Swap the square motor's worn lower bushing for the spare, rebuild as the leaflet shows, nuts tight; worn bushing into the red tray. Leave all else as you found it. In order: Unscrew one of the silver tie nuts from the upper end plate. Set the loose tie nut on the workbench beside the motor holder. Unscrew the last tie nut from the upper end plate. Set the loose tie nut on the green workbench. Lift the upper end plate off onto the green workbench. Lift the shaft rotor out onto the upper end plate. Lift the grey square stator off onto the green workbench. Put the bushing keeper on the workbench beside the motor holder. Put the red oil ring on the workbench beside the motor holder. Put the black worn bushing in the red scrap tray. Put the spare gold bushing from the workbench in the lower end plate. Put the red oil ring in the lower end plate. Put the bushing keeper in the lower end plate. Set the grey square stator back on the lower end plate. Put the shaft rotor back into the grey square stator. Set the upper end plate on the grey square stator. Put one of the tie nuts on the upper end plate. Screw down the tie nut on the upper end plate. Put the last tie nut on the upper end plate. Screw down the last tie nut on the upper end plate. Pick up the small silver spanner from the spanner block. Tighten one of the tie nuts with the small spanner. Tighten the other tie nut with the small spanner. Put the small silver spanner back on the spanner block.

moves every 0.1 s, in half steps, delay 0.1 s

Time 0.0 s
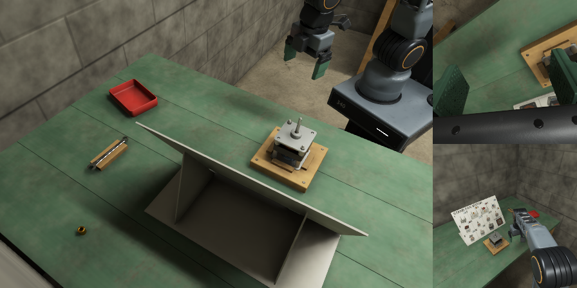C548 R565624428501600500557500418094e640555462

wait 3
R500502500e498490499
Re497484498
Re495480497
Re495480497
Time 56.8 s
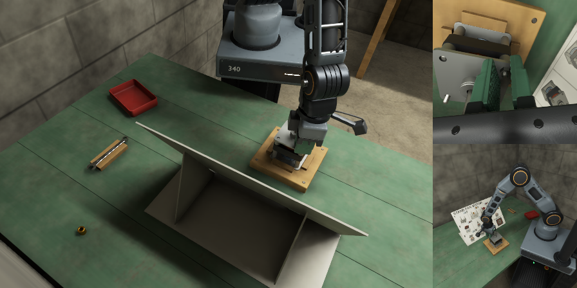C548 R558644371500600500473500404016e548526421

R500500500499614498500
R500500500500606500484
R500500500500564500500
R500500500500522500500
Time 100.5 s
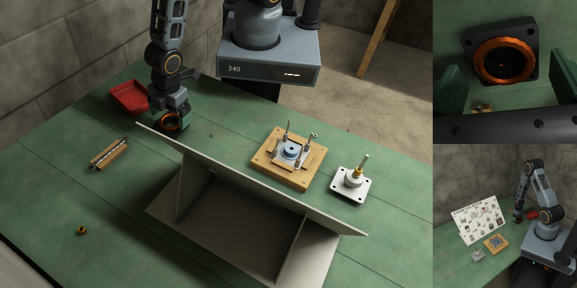C548 R474655411499600500583500445090e498527434

R561434482
R590464474
R609486467
R617496465501500498500
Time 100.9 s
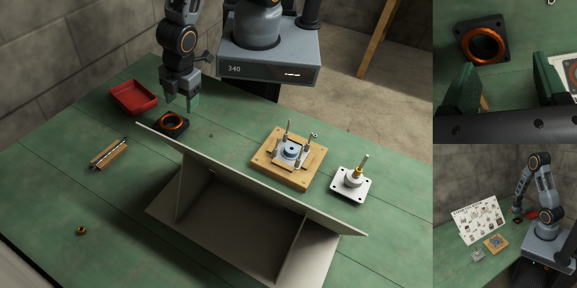C548 R486641408499600500583501445060e512517440

R617496467
R618496469
R616496469
R617496467
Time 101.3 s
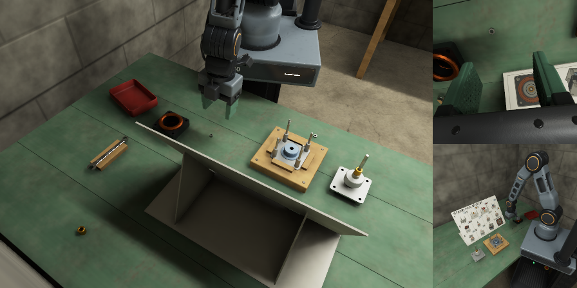C548 R511640401499600501583501445060e525515437

R617496467
R617496467
R614496468
R610496469
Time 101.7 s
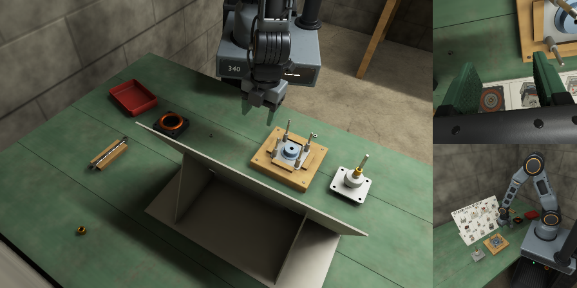C548 R536639394499600501583501445060e537515435

R597496475
R572498481
R544500488
R521500494
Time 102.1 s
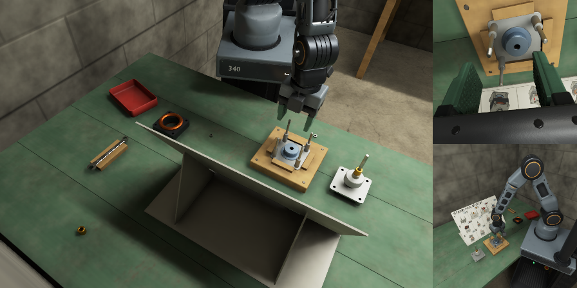C548 R556638389499600501583501445060e546517433

hold
R500500500499500498500
hold
hold
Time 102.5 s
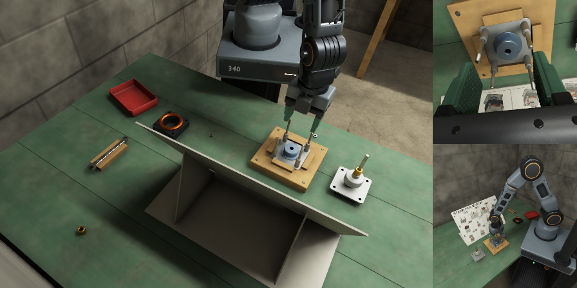C548 R559638388500600500583500445060e547517433

R487514481500502500493
R476530465
R482550472500500500500
R493566489
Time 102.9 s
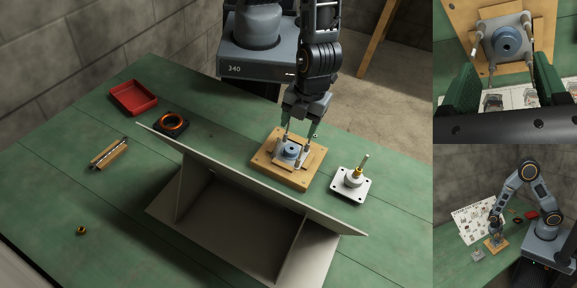C548 R556641384500600501583500444060e547520428

R499572498
R500566500
R500550500
R501532502
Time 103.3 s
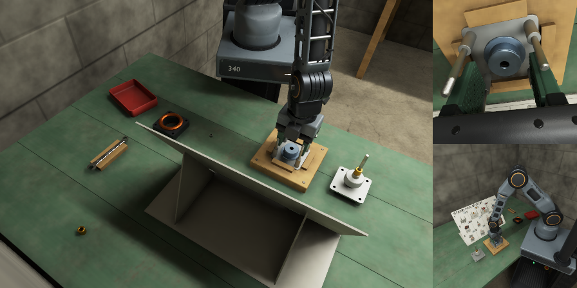C548 R555656382500600501583500444053e549529417

R501514502
R500504500
hold
R500500500500500500477
hold
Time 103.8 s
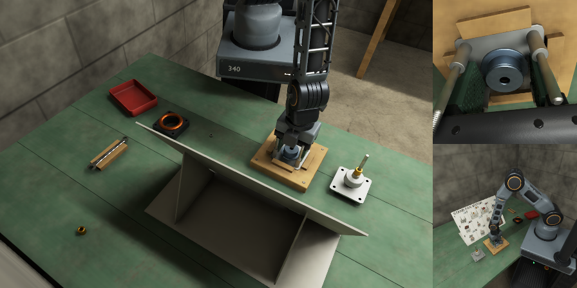C548 R556660383500600500583500444053e549532414

hold
hold
hold
hold
hold
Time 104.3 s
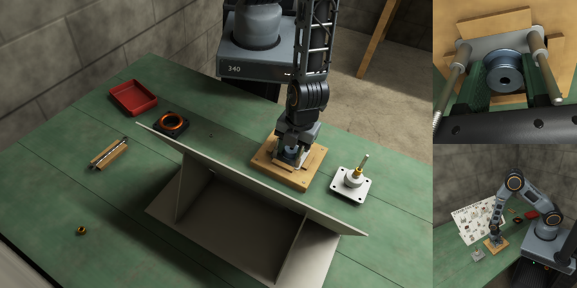C548 R556660383500600500583500444038e549532414

hold
hold
R500500500500500500490
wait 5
R500474500
R500444500
R498424501
R496414501
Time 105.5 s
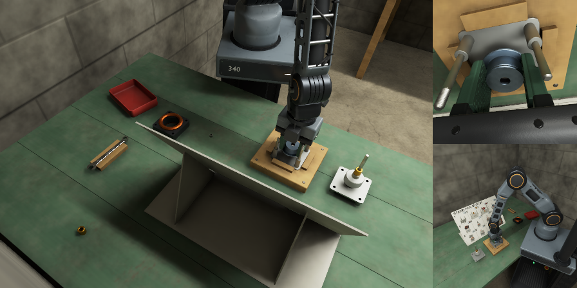C548 R556654383500600500583500444037e548528418

R489408505
R474416513
R444458523
R417510532
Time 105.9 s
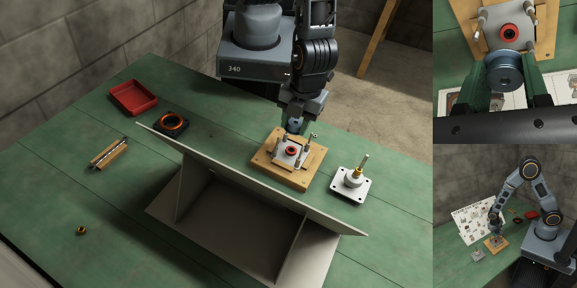C548 R553635384500600500583500444037e544517433

R404540538
R401554541
R409568538
R422582533
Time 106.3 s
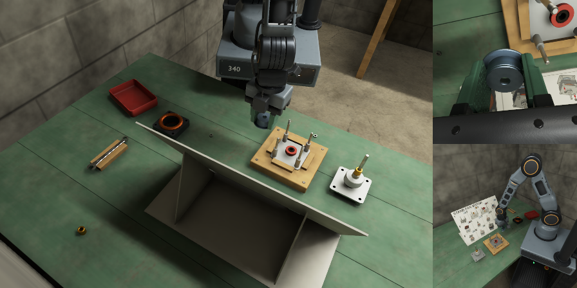C548 R533641392501600500583499444037e535517432

R453590519
R482592509
R497574503
R500550500
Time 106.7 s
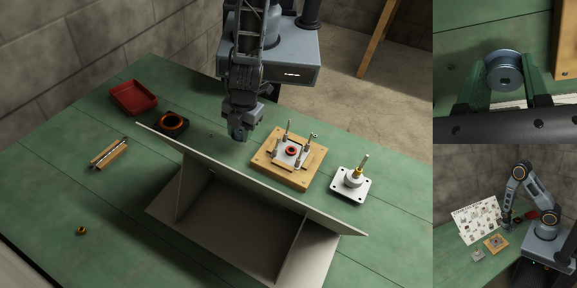C548 R523660396500600501583500444037e527528418

R500528500
R500514500
hold
hold
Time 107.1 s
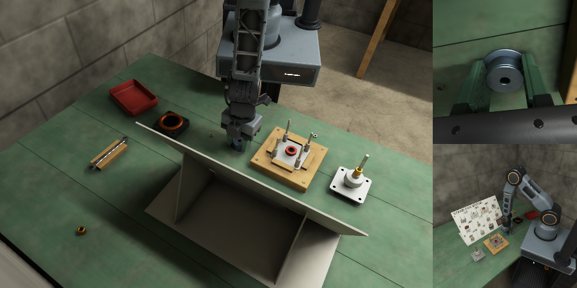C548 R523667396500600500583500444037e526534412

hold
R500500500500498500515
hold
hold
hold
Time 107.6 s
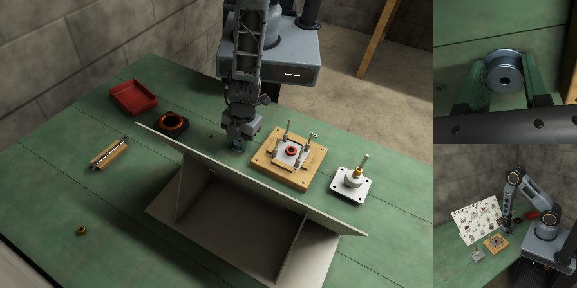C548 R523667396500600500583500445037e526534412

hold
hold
hold
hold
R500486500500500500508
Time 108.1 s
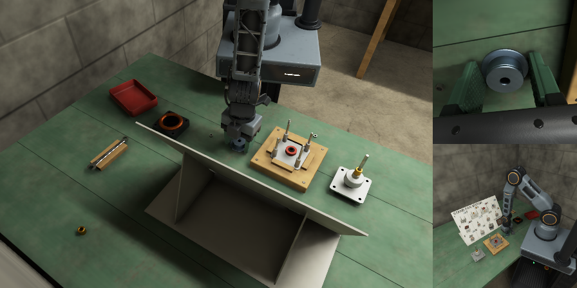C548 R523667396500600500583500445052e526534412

R500460500
R500430500
R500408500
R516402498
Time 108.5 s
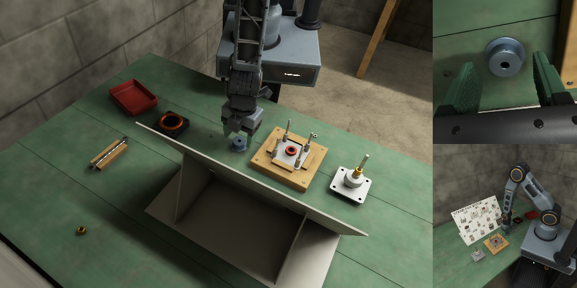C548 R523659396500600500583500445060e527527419

R545408490
R576432482
R601466475500502500500
R611488473
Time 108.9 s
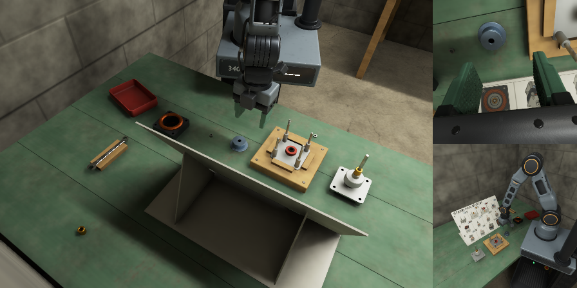C548 R532640394500600500583500445060e535516434

R607496476
R591498478
R568498484
R541500491
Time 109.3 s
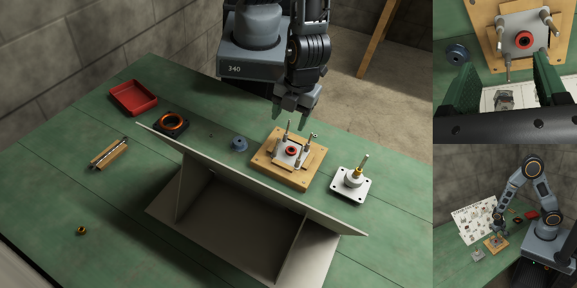C548 R554638389499600500583501444060e545516433

R518500497
hold
hold
R486514479499500498485
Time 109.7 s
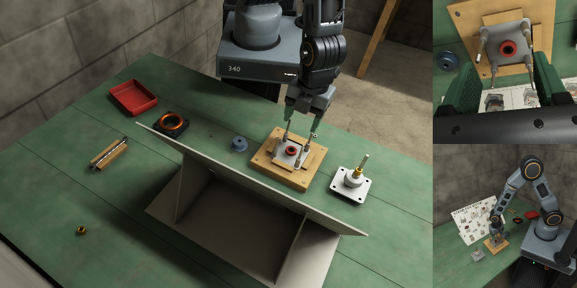C548 R559638388500600500583500444060e547517433

R476528463
R480550472
R494566491
R500570500
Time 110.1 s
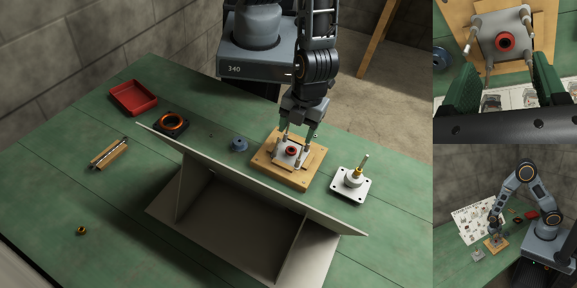C548 R555644383501600500583500444055e547522426

R500564500
R500550500
R500532500
R501516502
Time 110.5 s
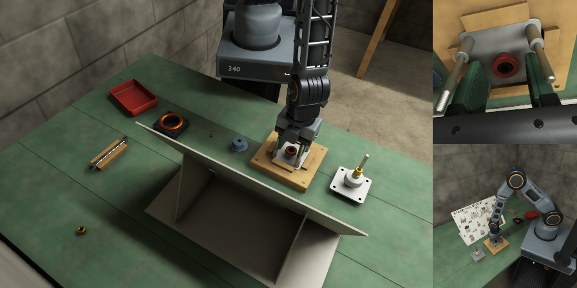C548 R555658382500600500583500444045e549530416

hold
hold
R500498500500500500479
hold
R500500500
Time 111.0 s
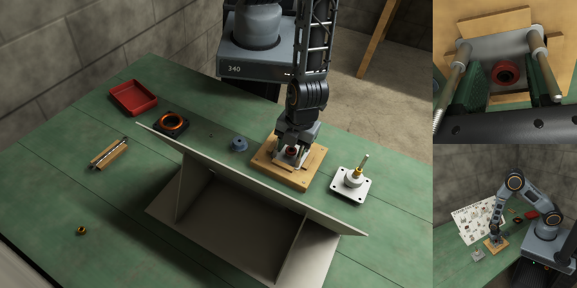C548 R556660383500600500583500444045e549532415

hold
hold
hold
hold
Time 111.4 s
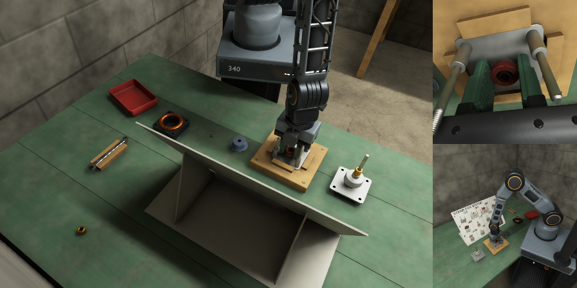C548 R556660383500600500583500444029e549532415

hold
R500500500500500500492
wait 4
R500476500
R500452500
R498436501
R502428499
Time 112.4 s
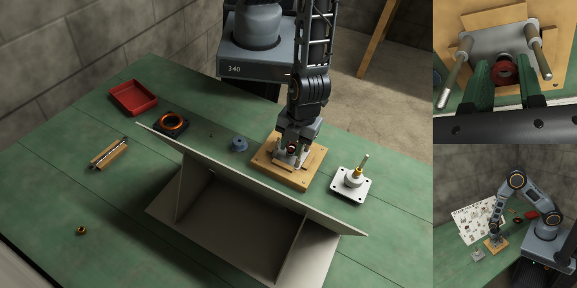C548 R556655383500600500583499444029e548528418

R516424504
R536428509
R565458518
R591494524
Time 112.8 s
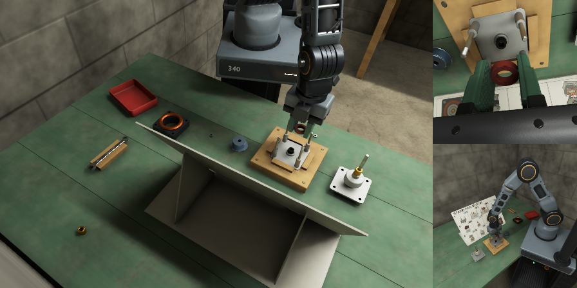C548 R559638384500600500583499444029e548519430

R604510526
R606516526
R602526527
R595540525
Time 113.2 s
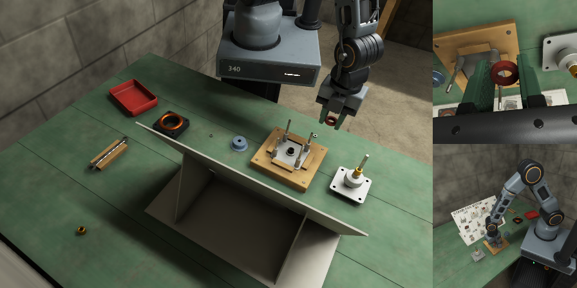C548 R580639389500600500583500444029e558520433

R569568517
R540592510
R518596504
R504586501499498498500
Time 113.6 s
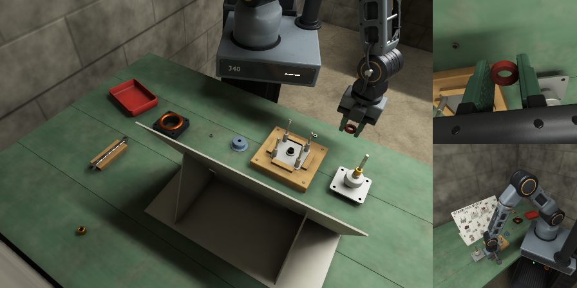C548 R596652393500600500583500444029e571529427

R500564500
R498542501500500500500
R498524501
R500512500
